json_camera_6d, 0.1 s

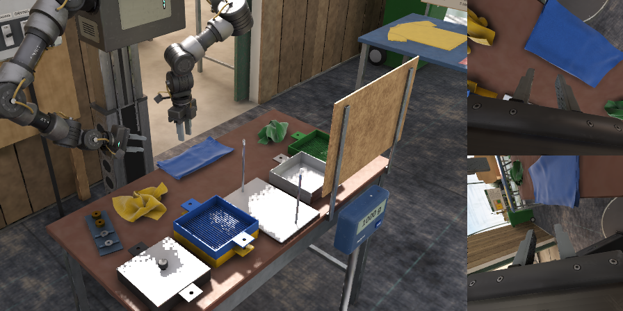R -333 -43 1765, 70 5 72, -27 94 20, 32. L -171 -74 1715, 2 83 56, 46 -50 73, 36. Base. Camera 1049, 1 -83 -55
{"right": {"position": [-0.333, -0.043, 1.765], "rotation": [0.665, 0.331, -0.669, -0.268, 0.942, 0.200], "gripper": 0.032}, "left": {"position": [-0.171, -0.074, 1.715], "rotation": [-0.886, -0.243, 0.395, 0.463, -0.504, 0.729], "gripper": 0.036}, "base": [0.000, 0.000, 0.000]}

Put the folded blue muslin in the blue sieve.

{"right": {"position": [-0.335, -0.043, 1.766], "rotation": [0.584, 0.432, -0.687, -0.275, 0.902, 0.333], "gripper": 0.032}, "left": {"position": [-0.177, -0.069, 1.703], "rotation": [-0.833, -0.306, 0.461, 0.553, -0.485, 0.677], "gripper": 0.036}, "base": [0.000, 0.000, 0.000]}
